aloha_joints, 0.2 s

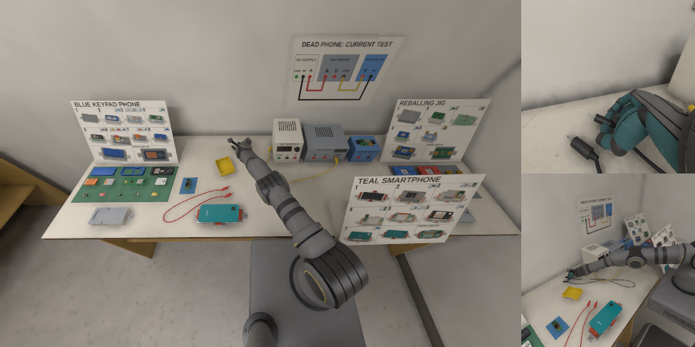R joints -29 91 -15 31 130 -16 -45, 722 267 -1, 44 53 -73, 77 -64 0, 1, tips 14 28 89, 16 47 91, 5 37 59. Torso joints 575. Base. Camera 12 159 736, 57 0 -82, 0 -100 0
[-0.512, 1.587, -0.259, 0.544, 2.260, -0.275, -0.779, 0.02, 0.014, 0.028, 0.089, 0.016, 0.047, 0.091, 0.005, 0.037, 0.059, 0.575, 0.000, 0.000, 0.000]

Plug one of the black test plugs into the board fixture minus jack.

[-0.542, 1.489, -0.292, 0.672, 2.248, -0.254, -0.735, 0.00, 0.017, 0.042, 0.083, 0.019, 0.034, 0.084, 0.005, 0.037, 0.056, 0.575, 0.000, 0.000, 0.000]
